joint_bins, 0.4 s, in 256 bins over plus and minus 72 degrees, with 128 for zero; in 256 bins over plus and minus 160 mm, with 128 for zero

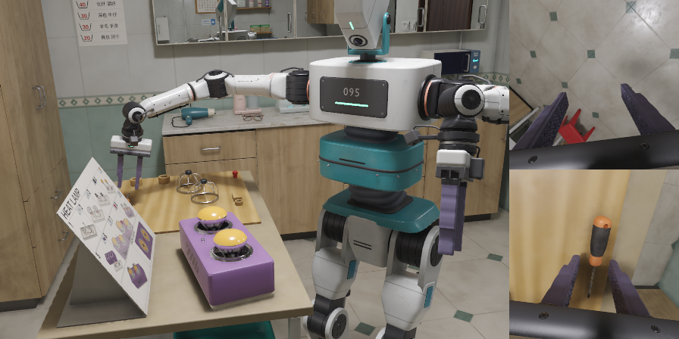R joints 93 82 -108 64 -95 70 -66, 399 -719 94, 7 -22 -97, 76 -62 19, 46. L joints 96 79 -86 120 -103 88 -37, 447 392 222, 33 13 -94, -92 -18 -35, 85. Torso joints 388. Base. Camera 1247 670 625, -70 -65 -30, -67 74 -4

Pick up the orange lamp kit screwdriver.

119 121 126 117 135 120 124 91 128 128 128 128 128 128 128 169 128 128 128 128
